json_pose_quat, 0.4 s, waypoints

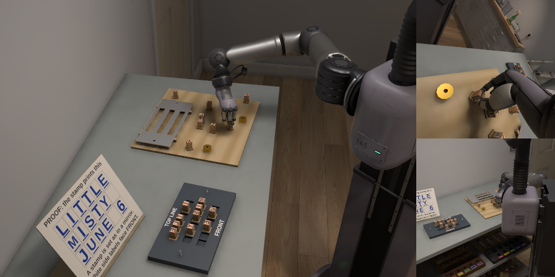R 139 -478 40, 0 0 -100, 44 90 0, 4, tips 13 26 104, 14 49 105, 6 37 60, -8 34 54. Base. Camera 1001 448 935, -51 -61 -61, -77 64 0
{"arm": {"position": [0.139, -0.478, 0.040], "rotation": [0.001, 0.227, 0.974, 0.001], "gripper": 0.004, "thumb": [0.013, 0.026, 0.104], "index": [0.014, 0.049, 0.105], "middle": [0.006, 0.037, 0.060], "ring": [-0.008, 0.034, 0.054]}, "base": [0.000, 0.000, 0.000]}

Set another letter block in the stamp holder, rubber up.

{"arm": {"position": [0.192, -0.472, 0.084], "rotation": [0.001, 0.369, 0.930, 0.001], "gripper": 0.000, "thumb": [0.014, 0.041, 0.099], "index": [0.016, 0.035, 0.100], "middle": [0.006, 0.037, 0.056], "ring": [-0.008, 0.034, 0.051]}}
